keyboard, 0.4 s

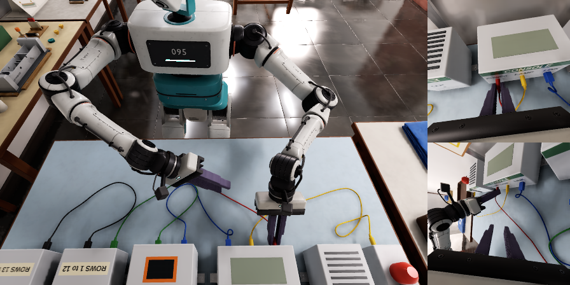R 19 615 266, 77 64 -4, -64 77 4, 29. L 177 716 135, 0 86 -50, -100 0 -1, 11. Base. Camera 1544, -1 82 57, 100 1 0

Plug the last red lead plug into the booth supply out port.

L> z19
